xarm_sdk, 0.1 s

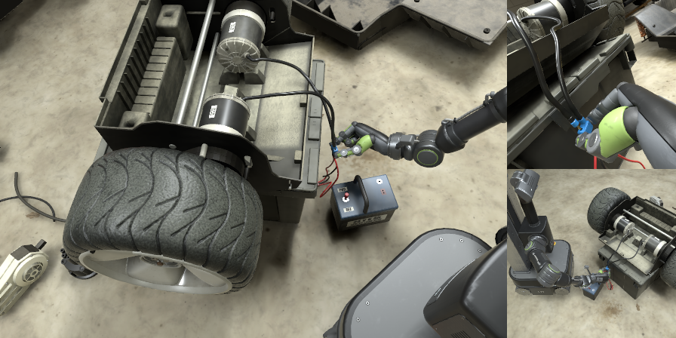R 493 -124 255, 34 88 -32, 92 -38 -7, 10, tips 17 30 113, 20 61 112, 7 50 62, -13 48 55, -26 46 51. Camera 172 295 1119, 42 -23 -88, -63 -77 -10
arm.set_servo_cartesian([493.2, -123.6, 254.6, -167.1, -70.6, 55.5])
arm.set_gripper_position(98)
arm.move_thumb(16.8, 29.8, 113.0)
arm.move_index(19.6, 60.9, 111.9)
arm.move_middle(6.7, 50.4, 61.5)
arm.move_ring(-12.6, 47.6, 55.0)
arm.move_little(-25.8, 45.9, 51.1)

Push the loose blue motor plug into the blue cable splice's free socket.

arm.set_servo_cartesian([494.1, -125.8, 254.0, -165.7, -70.9, 61.7])
arm.set_gripper_position(0)
arm.move_thumb(19.8, 50.1, 106.0)
arm.move_index(22.4, 43.5, 105.7)
arm.move_middle(6.7, 50.4, 61.8)
arm.move_ring(-12.6, 47.6, 54.7)
arm.move_little(-25.6, 46.0, 51.2)
